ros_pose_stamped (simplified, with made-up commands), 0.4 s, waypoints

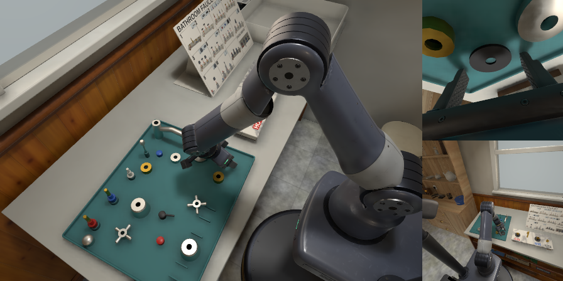R 460 -12 25, -13 -46 -88, 96 -27 0, 78. Base. Camera 250 404 749, 31 -50 -81, -86 -51 -2
pose: {position: {x: 0.4598, y: -0.0124, z: 0.0246}, orientation: {x: 0.773, y: 0.585, z: -0.199, w: 0.148}}
gripper: {position: 0.0777}
base: {forward: 0.0000, left: 0.0000, turn_left: 0.000}

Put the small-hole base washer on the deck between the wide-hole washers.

pose: {position: {x: 0.4597, y: -0.0121, z: 0.0232}, orientation: {x: 0.774, y: 0.584, z: -0.195, w: 0.150}}
gripper: {position: 0.0377}
base: {forward: 0.0001, left: 0.0000, turn_left: 0.000}
